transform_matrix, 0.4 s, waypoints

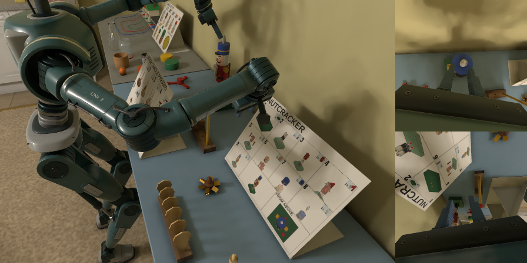R 542 -375 1037, 17 52 -84, -97 -5 -22, 33. L 662 106 1110, 49 -13 -86, -25 -97 0, 28. Base. Camera 182 -949 1474, 27 74 -62, 94 -34 0
right matrix: 0.153 -0.974 0.166 0.542 -0.855 -0.046 0.516 -0.375 -0.495 -0.221 -0.840 1.037; gripper: 0.033
left matrix: 0.836 -0.250 0.488 0.662 -0.214 -0.968 -0.130 0.106 0.505 0.004 -0.863 1.110; gripper: 0.028
base: 0.000 0.000 0.000

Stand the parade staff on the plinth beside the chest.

right matrix: 0.153 -0.974 0.167 0.542 -0.856 -0.046 0.516 -0.375 -0.495 -0.221 -0.840 1.044
left matrix: 0.788 -0.357 0.502 0.548 -0.301 -0.934 -0.192 0.191 0.537 0.000 -0.844 1.110
